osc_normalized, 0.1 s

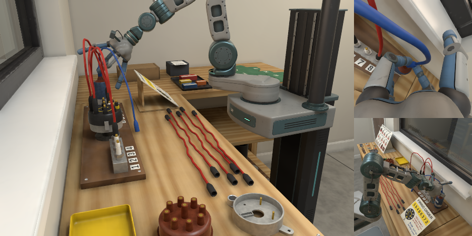R 635 -262 1037, 75 -8 -66, -9 -100 1, 7, tips 0 -15 154, 99 0 155, 0 11 157, -97 0 156. Base. Camera 755 963 1283, -32 -88 -36, -94 34 -2

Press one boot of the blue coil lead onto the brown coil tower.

[0.000, -0.009, 0.031, 0.000, 0.000, 0.000, 1.00, 0.000, -0.035, 0.029, 0.000, 0.000, 0.000, 0.000, 0.045, 0.066, 0.000, 0.000, 0.000, 0.000, 0.000, 0.000]
